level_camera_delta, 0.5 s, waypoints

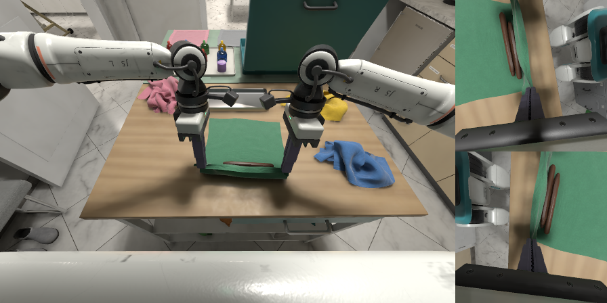R 165 412 235, 0 96 -27, 6 27 96, 2. L -74 410 248, 1 96 -28, -7 -28 -96, 2. Base. Head 0 55. Camera 1310, 0 82 57, 100 0 0

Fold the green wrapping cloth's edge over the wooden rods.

R500506540481500500503 L499507540480500500498 B500500500
